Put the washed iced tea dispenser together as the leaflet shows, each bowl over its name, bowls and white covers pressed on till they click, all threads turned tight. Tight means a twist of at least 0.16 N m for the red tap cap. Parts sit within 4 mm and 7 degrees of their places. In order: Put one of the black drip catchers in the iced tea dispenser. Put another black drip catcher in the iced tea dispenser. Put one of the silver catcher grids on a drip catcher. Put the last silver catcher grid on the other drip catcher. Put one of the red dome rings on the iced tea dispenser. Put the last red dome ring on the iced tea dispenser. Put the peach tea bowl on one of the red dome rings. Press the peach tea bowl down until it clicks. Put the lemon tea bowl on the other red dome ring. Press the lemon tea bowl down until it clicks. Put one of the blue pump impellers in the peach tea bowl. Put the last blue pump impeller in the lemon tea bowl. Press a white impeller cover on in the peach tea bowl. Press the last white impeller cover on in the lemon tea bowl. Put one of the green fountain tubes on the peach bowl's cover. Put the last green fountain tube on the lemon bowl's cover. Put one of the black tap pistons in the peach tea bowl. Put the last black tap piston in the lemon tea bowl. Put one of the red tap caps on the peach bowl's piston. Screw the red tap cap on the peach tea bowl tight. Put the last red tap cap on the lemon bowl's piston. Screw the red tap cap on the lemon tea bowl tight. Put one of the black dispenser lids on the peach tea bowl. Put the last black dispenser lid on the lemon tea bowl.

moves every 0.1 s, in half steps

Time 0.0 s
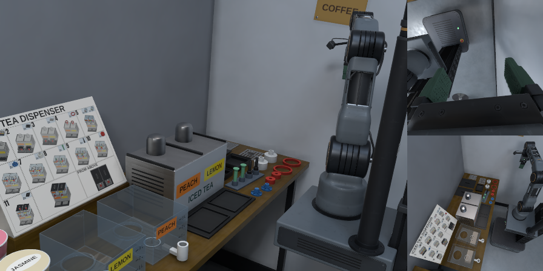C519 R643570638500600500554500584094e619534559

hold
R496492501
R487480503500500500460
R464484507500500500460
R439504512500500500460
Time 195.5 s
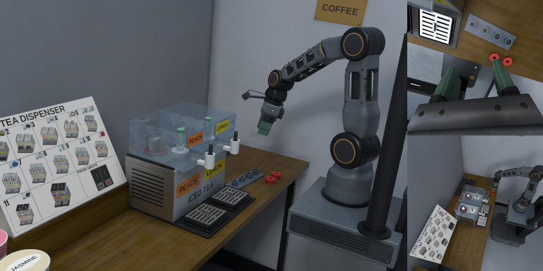C519 R565622627476597501509501600057e620532568

R554552564503468516500
R556554563500468516500
R555558566500468516500
R557568567499466517500
R554584562499466517500
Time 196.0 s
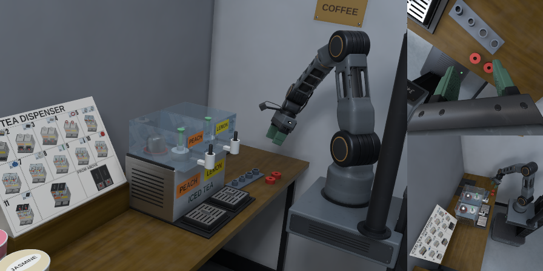C519 R580640646461592490476500597057e617537587

R549598555497466515500
R539604543496470514500
R527604529496476511500
R514590514498482507500
R507568505498490504500
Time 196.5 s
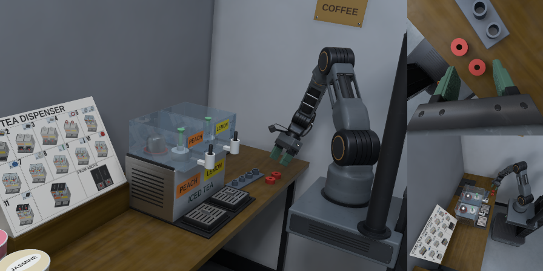C519 R588663655455587478456499590057e618553614

R501540502
R500518500500498500500
hold
hold
hold
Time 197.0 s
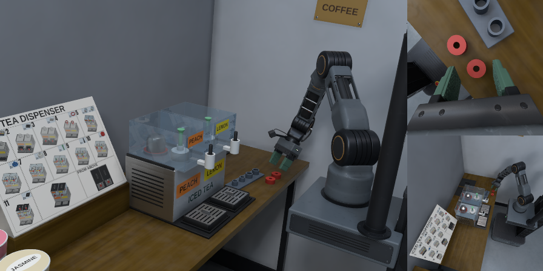C519 R588668655455586477454499589057e618557618

R500520500
R500542500502500499500
R500546500
R500534500
R500518500
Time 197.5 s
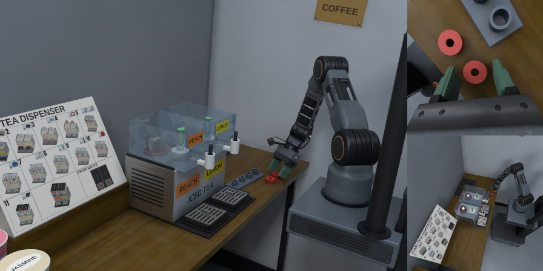C519 R588677655456587477454499589057e617562622

hold
hold
R502500499500500500460
R500500500500500500460
R500500500500500500460
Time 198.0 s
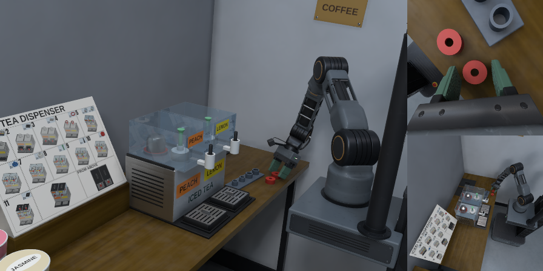C519 R588677655455587478454499589050e617563622

R500500500500500500460
R500500500500500500460
R500500500500500500462
hold
hold
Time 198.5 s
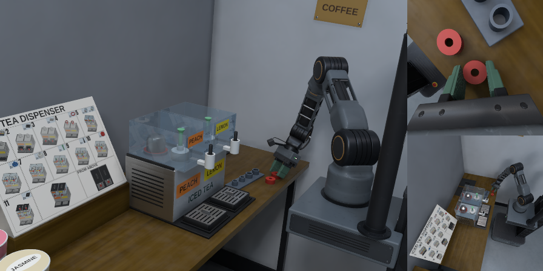C519 R588677655455587478454499589037e617563622

R500482500
R499460498
R498428494500502500500
R495406488
R489394475500504500500
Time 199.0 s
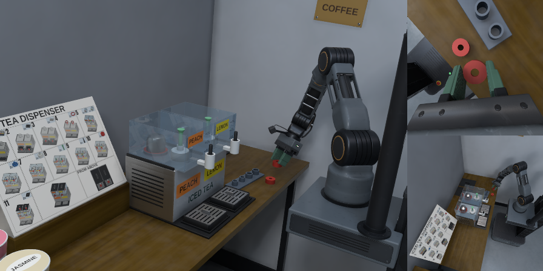C519 R588661653455587479455499589037e618553614

R482392460498506501500
R474400441498506501500
R467412426498508501500
R461426413500508500500
R459438404499508498500
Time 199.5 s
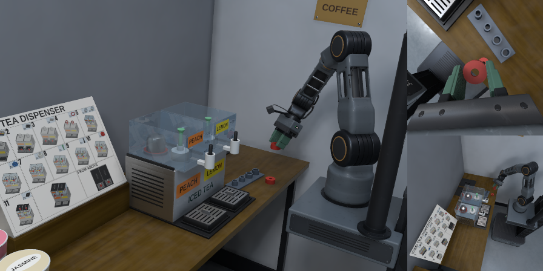C519 R580637635454587482461498592037e619537588

R458448400497510500500
R454454398498510501500
R451456398498510501500
R448454400498510501500
R443454404498510501500
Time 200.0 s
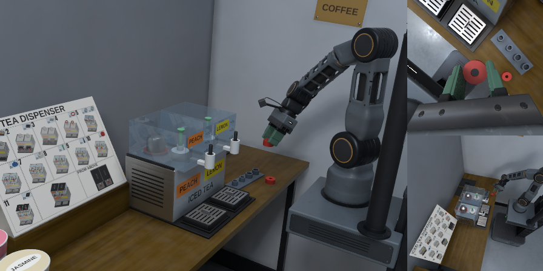C519 R567625609453587486471499596037e626532560

R437454406498510501500
R431454412498512501500
R426452415498512501500
R420452421498510501500
R414454423498510501500
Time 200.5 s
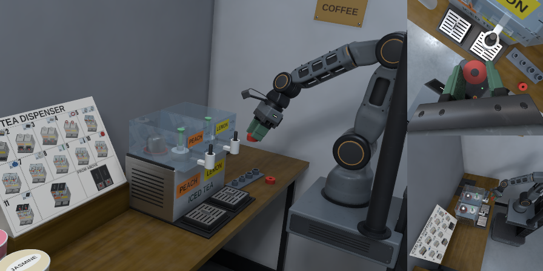C519 R551614588452587491479499598037e638533553

R411454426498510501500
R410454427500508503500
R408456428500508503500
R408460428498508501500
R414472431498506501500
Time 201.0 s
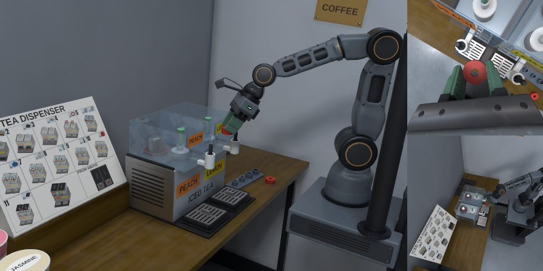C519 R526602567451587495489499599037e631532560

R424486441498504501500
R448506460
R469520476
R487516490
hold
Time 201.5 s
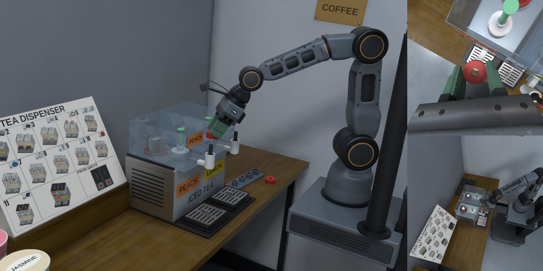C519 R516604560450587495490500599037e620532561

R500500500500502500500
hold
R500500500500500500500
hold
hold
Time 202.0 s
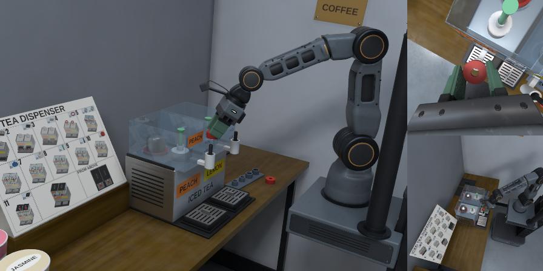C519 R516604560450587496490499600037e620532561

R496518501
R493534501
R494538500
R499532498
R500534500
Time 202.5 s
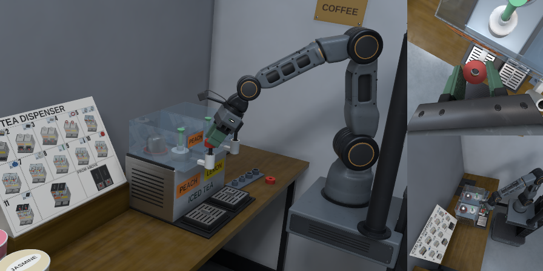C519 R515612560450587496490500600037e616532561

R500540500
R501536502
R500524500500502500500
R500512500500514500500
R500504500500530500500
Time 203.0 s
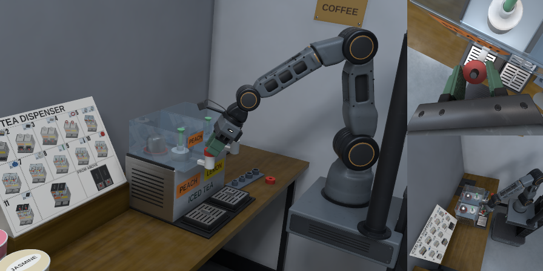C519 R515618560450587499497499600037e613533560

R500502500499544498500
R500502500499552498500
R500502500499558498500
R500502500500558500500
R500502500500548500500
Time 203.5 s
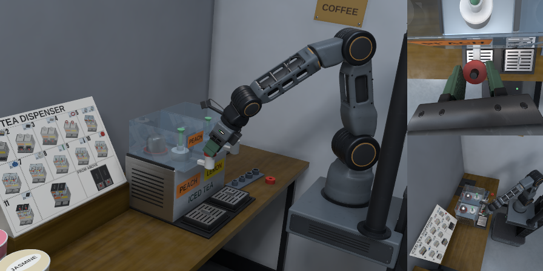C519 R515618560456587523544499590037e610533559

R500502500498532501500
R500502500500516500500
R500502500499506498500
hold
hold
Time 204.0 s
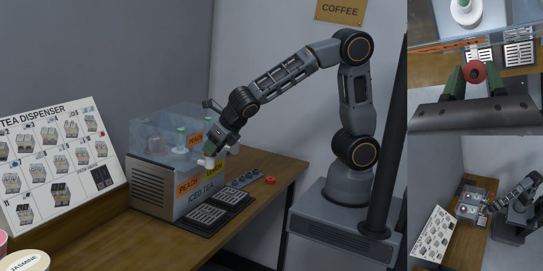C519 R515618560458587527554499584037e608534558

R500502500500500500510
R500502500500500500505
hold
hold
hold
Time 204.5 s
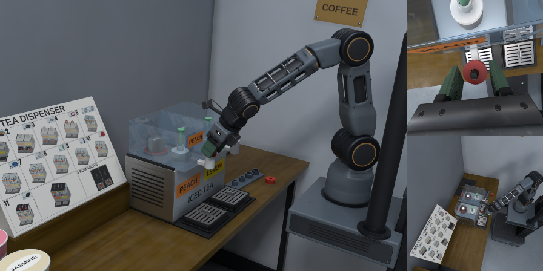C519 R515618560458587527554499584047e608534558

R506504498
R512512493
R516512494
R516510500
R501506510
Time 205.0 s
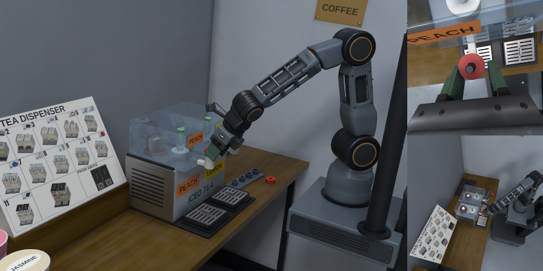C519 R518621559458587527553500584043e610533558

R481506518500500500500
R469504526
R468504527
R475502513
R482502497
